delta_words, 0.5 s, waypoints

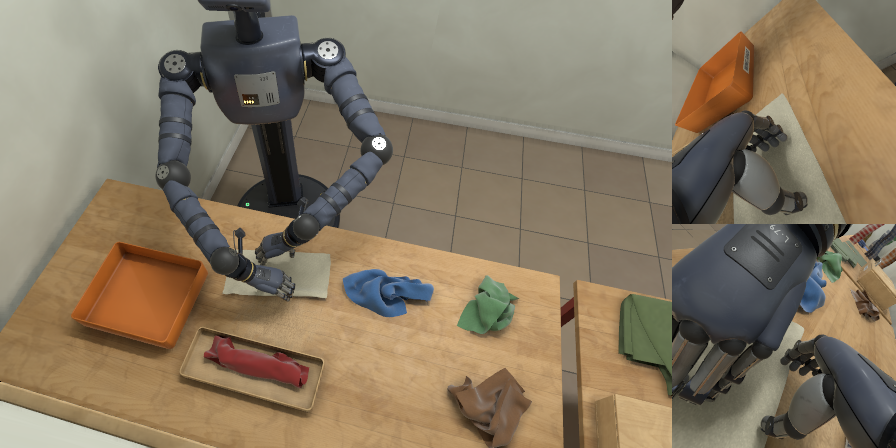R -199 1182 521, 0 100 0, 100 0 -4, 70, tips 15 4 124, 21 89 126, 4 89 125, -13 89 121, -28 91 108. L -197 1182 633, 0 100 1, 100 0 -4, 70, tips 15 -4 124, 21 -89 125, 4 -89 126, -12 -90 122, -27 -90 109. Base. Camera 1219, -1 85 53, 100 1 0

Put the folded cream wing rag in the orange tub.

R down 21 open 1t500501501i500500500m500500500r500500500l500499500 L down 22 near 1 tipaway 0 open 1t500500500i500500500m500500500r500500500l500499500
